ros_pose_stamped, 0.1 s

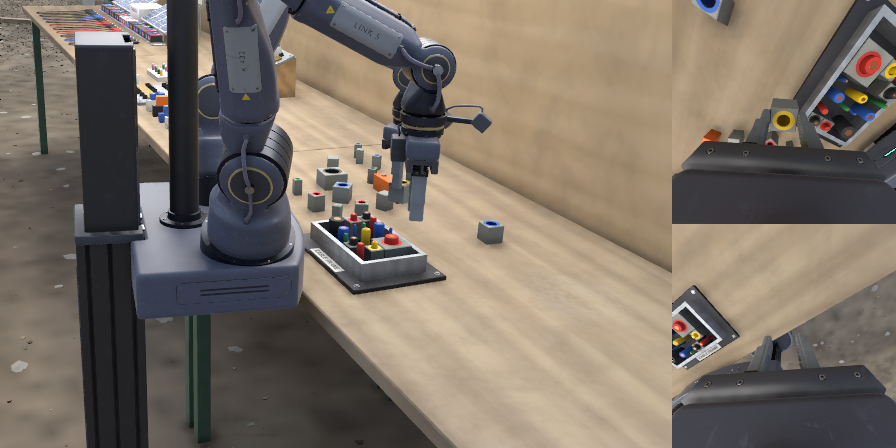R 290 -322 1083, 0 0 -100, -30 -95 0, 33. L 440 125 978, 1 1 -100, -83 -56 -1, 38. Base. Camera -195 -1515 1534, 27 90 -35, 96 -27 5
right_pose: {position: {x: 0.2898, y: -0.3222, z: 1.0827}, orientation: {x: -0.989, y: 0.151, z: 0.000, w: 0.001}}
right_gripper: {position: 0.0332}
left_pose: {position: {x: 0.4401, y: 0.1247, z: 0.9785}, orientation: {x: -0.883, y: 0.469, z: -0.001, w: 0.004}}
left_gripper: {position: 0.0383}
base: {forward: 0.0000, left: 0.0000, turn_left: 0.000}

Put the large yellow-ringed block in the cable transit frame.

right_pose: {position: {x: 0.2898, y: -0.3224, z: 1.0827}, orientation: {x: -0.989, y: 0.151, z: -0.001, w: 0.001}}
left_pose: {position: {x: 0.4063, y: 0.0927, z: 0.9783}, orientation: {x: -0.848, y: 0.531, z: 0.000, w: -0.001}}
left_gripper: {position: 0.0284}
